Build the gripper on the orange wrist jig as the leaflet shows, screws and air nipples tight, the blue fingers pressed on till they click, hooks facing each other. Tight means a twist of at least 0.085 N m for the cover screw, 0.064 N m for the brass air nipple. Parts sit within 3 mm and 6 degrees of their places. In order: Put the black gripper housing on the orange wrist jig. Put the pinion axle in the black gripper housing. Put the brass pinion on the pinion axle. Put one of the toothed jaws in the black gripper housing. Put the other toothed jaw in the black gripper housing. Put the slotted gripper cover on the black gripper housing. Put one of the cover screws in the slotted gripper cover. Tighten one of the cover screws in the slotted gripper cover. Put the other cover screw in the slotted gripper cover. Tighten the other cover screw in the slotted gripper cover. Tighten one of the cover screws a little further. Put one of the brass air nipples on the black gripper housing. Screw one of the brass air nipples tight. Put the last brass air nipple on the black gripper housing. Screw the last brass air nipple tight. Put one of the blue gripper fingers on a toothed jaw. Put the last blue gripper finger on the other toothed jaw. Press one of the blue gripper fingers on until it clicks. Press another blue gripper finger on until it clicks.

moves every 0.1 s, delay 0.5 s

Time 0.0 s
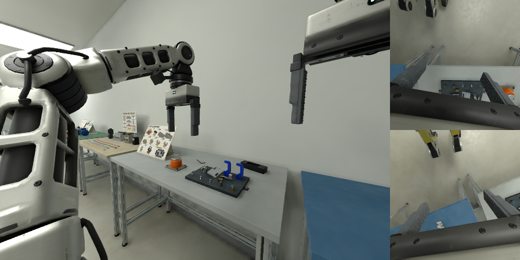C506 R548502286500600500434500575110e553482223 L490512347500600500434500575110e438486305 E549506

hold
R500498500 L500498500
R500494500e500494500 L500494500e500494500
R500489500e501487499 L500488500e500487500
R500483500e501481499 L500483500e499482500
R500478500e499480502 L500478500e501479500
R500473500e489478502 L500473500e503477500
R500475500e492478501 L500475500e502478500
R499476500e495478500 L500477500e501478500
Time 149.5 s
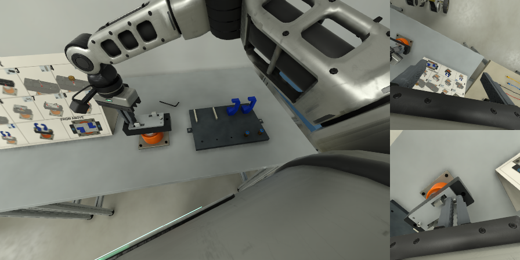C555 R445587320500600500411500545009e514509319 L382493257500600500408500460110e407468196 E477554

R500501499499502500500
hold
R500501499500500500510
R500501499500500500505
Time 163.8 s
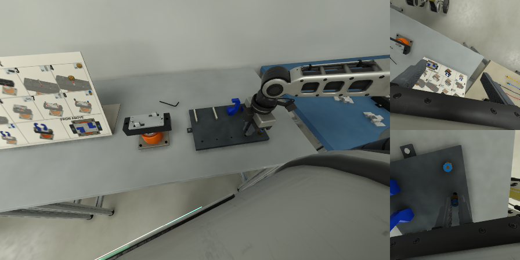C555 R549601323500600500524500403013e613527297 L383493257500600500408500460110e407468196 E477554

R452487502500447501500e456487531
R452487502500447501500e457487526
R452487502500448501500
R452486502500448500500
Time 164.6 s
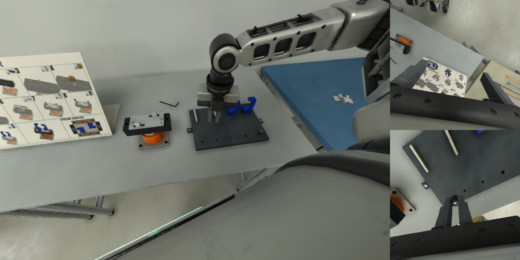C555 R511586324500600500599500511013e581515323 L382493257500600500408500460110e407468196 E477554

R455495502500460500500e456500503
R466504502500475501500
R480509501500488501500
R492506500
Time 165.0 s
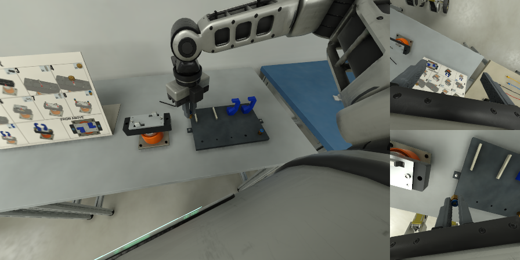C555 R490581325500600500564500577013e561513329 L383493257500600500408500460110e407468196 E477554

hold
R500500500
hold
hold
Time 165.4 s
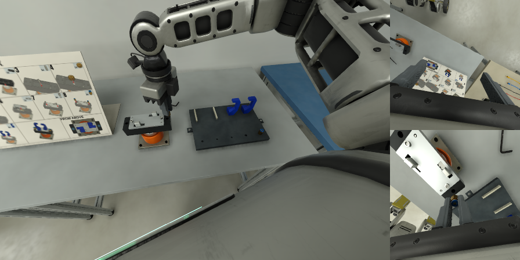C555 R475581325500600500528500596013e547514330 L383493257500600500408500460110e407467196 E477554

hold
R501500500
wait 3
R500503500500490500500
R500506500500482500500
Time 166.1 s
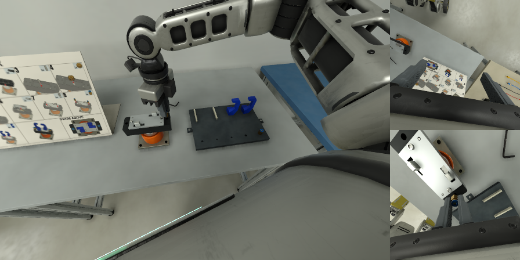C555 R475581325500600500527500596013e546514330 L383493257500600500408500460110e407467196 E477554

R500508500500486500500
R500508500
R500505500
hold
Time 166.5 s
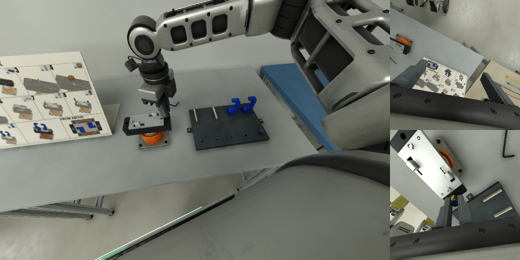C555 R475581325500600500522500598013e546515330 L383493257500600500408500460110e407467196 E477554

hold
R500501500500525500500
R500501500500550500500e498494499
R500501500500560500500
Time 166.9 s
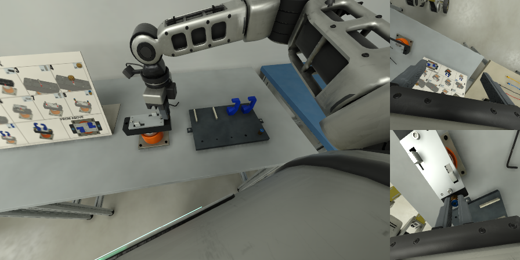C555 R475584325500600500510500600013e546517330 L383493257500600500408500460110e407468196 E477554

R500501500500560500500
R500501500500561500500e498495499
R500501500500561500500
R500501500500561500500
R501501500500561500500e499495499
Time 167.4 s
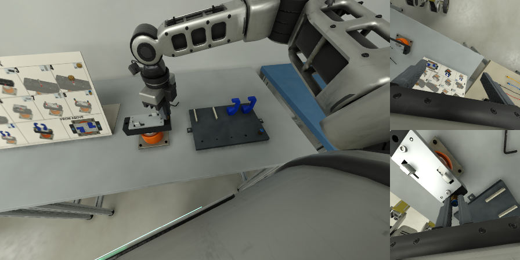C555 R475584325500600500553500585013e546515330 L383493257500600500408500460110e407467196 E477554

R501501500500561500500
R501501500500561500500e499494499
R501501500500561500500
R501501500500561500500e497492498
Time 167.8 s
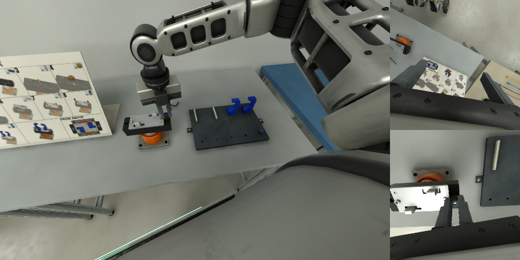C555 R475584325500600500599500512013e545513330 L383493257500600500408500460110e407468196 E477554

R501501500500561500500
R501501500500561500500e497493498
R501501500500561500500
R500501500500561500500e495491497
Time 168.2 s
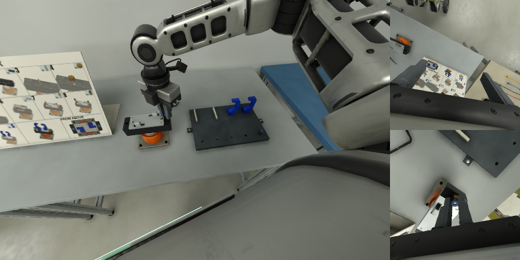C555 R475585325500600500563500423013e545511329 L383493257500600500408500460110e407468196 E477554

R500501500500561500500
R500501500500561500500
R501501500500561500500e497491497
R501501500500561500500
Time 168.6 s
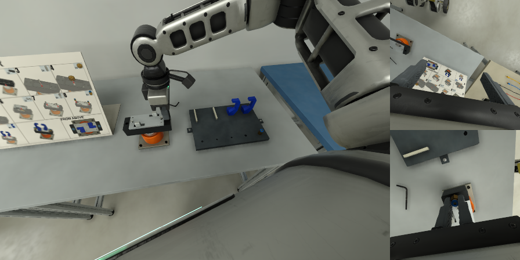C555 R475584325500600500490500400013e544508328 L382493257500600500408500460110e407468196 E477554

R500501500500561500500e496490496
R500501500500561500500
R500501500500561500500e495489495
R500501500500561500500
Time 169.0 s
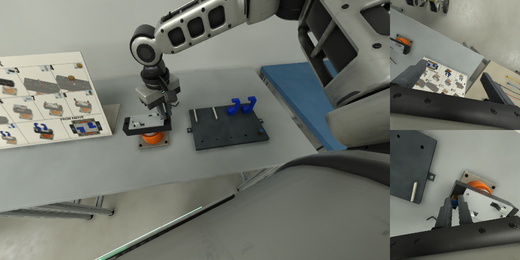C555 R475584325500600500411500455013e543504327 L383493257500600500408500460110e407468196 E477554

R500501500500561500500e494487494
R500500500500557500500
R500500500500536500500
R500500500500514500500
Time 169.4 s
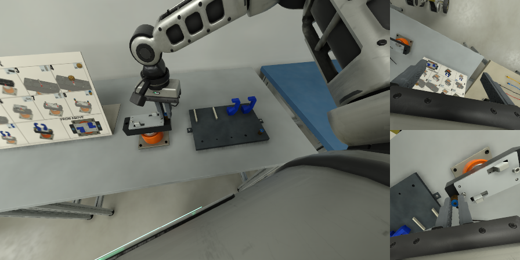C555 R475584325500600500409500542013e541500325 L383493257500600500408500460110e407468196 E477554

hold
hold
R500500500500499500510
R500500500500499500509
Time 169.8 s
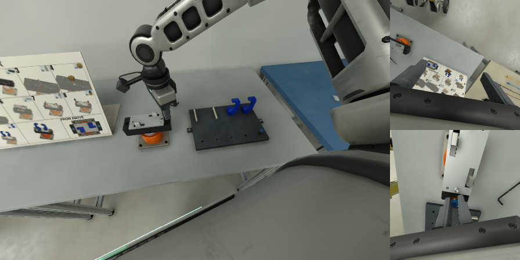C555 R475585325500600500459500591013e539496323 L383493257500600500408500460110e407468196 E477554

hold
hold
R500500500500496500500
R500500500500476500500
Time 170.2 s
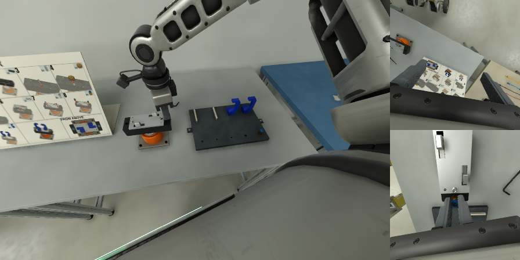C555 R475584325500600500464500593013e539496323 L383493257500600500408500460110e407468196 E477554

R500501500500454500500e505509505
R500501500500443500500
R500500500500441500500e505510505
R500500500500441500500
